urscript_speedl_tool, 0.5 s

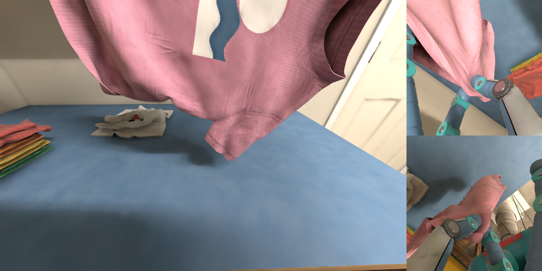R 166 -273 234, -1 98 21, 3 21 -98, 0, tips 0 1 123, 75 0 122, 0 10 126, -83 0 119. L -158 -195 226, 0 98 20, 2 20 -98, 0, tips 0 4 124, 77 0 122, 0 -9 127, -81 0 120. Base. Head 3 32. Camera 251, 0 52 85, 100 0 0

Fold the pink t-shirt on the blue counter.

speedl(in_tool([0.123, -0.003, -0.015, 0.18, 0.00, 0.00]), a=5) # right
rq_move(255) # right
set_thumb([0.000, 0.000, 0.000]) # right
set_index([0.000, 0.000, 0.000]) # right
set_middle([0.000, 0.000, 0.000]) # right
set_ring([0.000, 0.000, 0.000]) # right
speedl(in_tool([0.147, 0.008, 0.041, 0.19, 0.00, 0.00]), a=5) # left
rq_move(255) # left
set_thumb([0.000, 0.000, 0.000]) # left
set_index([0.000, 0.000, 0.000]) # left
set_middle([0.000, 0.000, 0.000]) # left
set_ring([0.000, 0.000, 0.000]) # left
set_base([0.000, 0.000, 0.000])
set_head([0.00, 0.00])
